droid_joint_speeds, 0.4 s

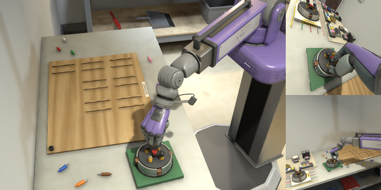R joints -20 84 45 13 -50 -21, 619 256 949, -2 0 -100, 81 58 -2, 0, tips 14 34 121, 17 60 122, 6 34 82, -8 30 74, -17 31 65. Torso joints 705. Base. Camera 997 916 1847, -32 -67 -67, -90 43 0

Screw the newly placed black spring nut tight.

[-0.39, 0.01, 0.039, -1.55, -0.55, 2.89, 1.00, 0.000, 0.000, 0.000, 0.000, 0.000, 0.000, 0.000, -0.003, -0.012, 0.001, -0.003, -0.010, 0.000, -0.002, -0.009, 0.000, 0.000, 0.000, 0.000]
